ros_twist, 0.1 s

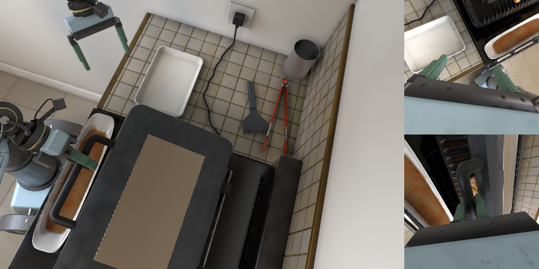R 428 -171 158, 67 -18 -72, 69 -19 70, 18. L 423 130 172, 30 -43 -85, -81 -59 1, 106. Camera 646 -389 883, 6 40 -92, 100 4 8

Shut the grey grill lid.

right_twist: {linear: {x: -0.009, y: 0.008, z: -0.070}, angular: {x: 0.00, y: 0.00, z: 0.00}}
right_gripper: {position: 0.001}
left_twist: {linear: {x: 0.000, y: 0.000, z: 0.000}, angular: {x: 0.00, y: 0.00, z: 0.00}}
left_gripper: {position: 0.106}
